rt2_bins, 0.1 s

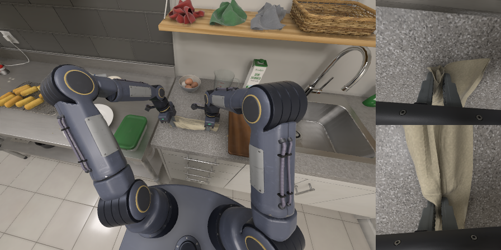R 497 -9 15, 0 0 -100, 100 0 0, 9. L 485 185 16, 0 -31 -95, 100 1 0, 14. Base. Head 11 54. Camera 45 16 636, 58 12 -81, 20 -98 0

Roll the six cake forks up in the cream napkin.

0 129 128 128 128 128 128 191 129 128 128 128 128 128 186 128 128 128 128 128
